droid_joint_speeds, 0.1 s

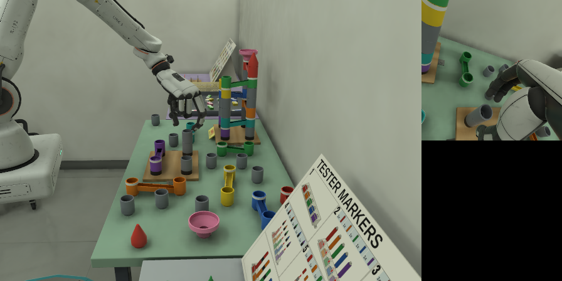R joints -30 21 110 -66 59 92, 603 171 134, 0 -2 -100, 72 -70 1, 63, tips 22 25 176, 34 108 178, 9 109 178, -14 57 94, -31 56 84. Torso joints 528. Base. Camera 359 -988 556, 26 89 -38, 96 -28 0

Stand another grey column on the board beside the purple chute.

[-0.35, 0.07, -0.26, 0.06, 0.40, -0.07, 0.54, 0.000, 0.000, 0.000, 0.000, 0.000, 0.000, 0.000, 0.000, 0.000, 0.000, 0.000, 0.000, 0.000, 0.000, 0.000, 0.000, 0.000, 0.000, 0.00]
